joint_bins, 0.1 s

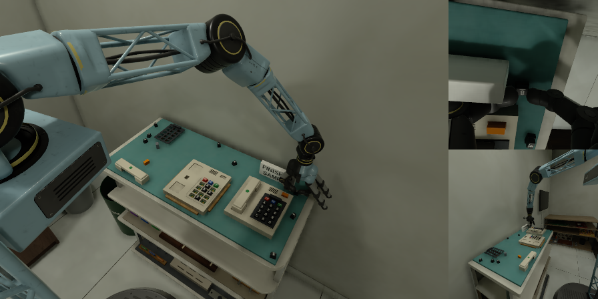R joints 20 93 -34 61 56 39 29, 670 -500 29, 0 -6 -100, -10 -99 6, 10, tips 0 -19 158, 30 119 162, 0 14 160, -30 116 164. Torso joints 905. Base. Camera -98 -452 896, 69 25 -68, 37 -93 3

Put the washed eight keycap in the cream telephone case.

127 124 131 136 129 124 115 13 128 128 128 128 126 129 128 127 129 128 127 129 129 128 128 128
